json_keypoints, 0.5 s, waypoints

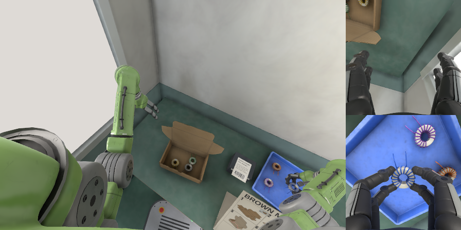R 401 -549 850, -5 7 -100, 89 45 -2, 30, tips 20 -22 146, 18 24 146, -18 20 145, -18 -20 145. L 488 285 1088, 13 1 -99, -13 99 -1, 126, tips 19 74 147, 18 -74 147, -18 -74 147, -18 74 147. Base. Camera 103 19 1666, 57 16 -81, 26 -96 0
{"right": {"points": [407.6, -557.2, 969.6, 378.7, -560.6, 850.5, 423.5, -537.9, 849.6], "thumb": [19.7, -22.5, 145.8], "index": [18.4, 23.8, 146.0], "middle": [-18.4, 19.7, 145.0], "ring": [-18.4, -19.8, 145.2]}, "left": {"points": [472.0, 283.7, 1206.7, 478.6, 357.3, 1087.2, 497.2, 212.4, 1088.3], "thumb": [18.6, 74.2, 146.9], "index": [18.4, -74.3, 147.0], "middle": [-18.4, -74.2, 146.8], "ring": [-18.4, 74.4, 146.9]}, "base": [0.0, 0.0, 0.000]}

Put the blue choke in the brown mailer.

{"right": {"points": [408.9, -543.2, 1012.8, 386.5, -543.8, 893.7, 417.5, -527.2, 892.9], "thumb": [18.6, 10.7, 128.5], "index": [18.4, -24.2, 117.0], "middle": [-18.4, -24.1, 118.1], "ring": [-18.4, 23.8, 118.3]}, "left": {"points": [472.7, 283.1, 1206.6, 479.3, 356.6, 1087.0, 497.8, 211.7, 1088.2], "thumb": [18.6, 73.4, 147.1], "middle": [-18.4, -73.5, 147.0], "ring": [-18.4, 73.6, 147.3]}, "base": [0.0, -0.1, 0.000]}
